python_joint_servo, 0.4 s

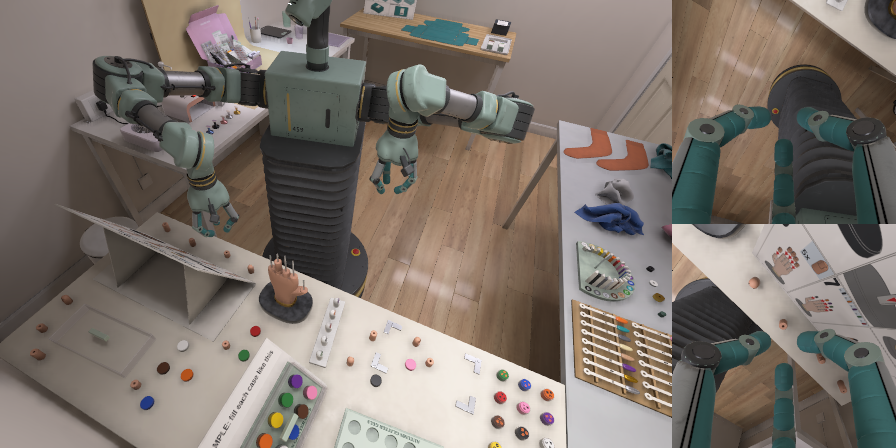R joints 114 35 -112 106 -100 92 -57, 480 -166 189, 0 1 -100, 7 -100 -1, 28, tips 0 -22 147, 19 11 146, -19 11 147. L joints 116 53 -83 118 -112 135 -25, 375 250 324, -1 0 -100, 70 -71 0, 28, tips 0 22 147, 19 -11 147, -19 -11 147. Torso joints 314. Base. Camera 1009 195 844, -68 -7 -73, -16 99 6
right.servo_j([1.996, 0.614, -1.959, 1.844, -1.749, 1.608, -0.988])
right.gripper.move(0.028)
right.move_thumb(0.000, -0.022, 0.147)
right.move_index(0.019, 0.011, 0.146)
right.move_middle(-0.019, 0.011, 0.147)
left.servo_j([2.030, 0.917, -1.445, 2.062, -1.957, 2.359, -0.437])
left.gripper.move(0.028)
left.move_thumb(0.000, 0.022, 0.147)
left.move_index(0.019, -0.011, 0.147)
left.move_middle(-0.019, -0.011, 0.147)
torso.move(0.314)
base.move(0.000, 0.000, 0.000)

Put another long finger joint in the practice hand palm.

right.servo_j([2.016, 0.917, -2.084, 2.036, -1.859, 1.568, -0.945])
left.servo_j([2.028, 0.917, -1.446, 2.064, -1.959, 2.358, -0.436])
torso.move(0.315)
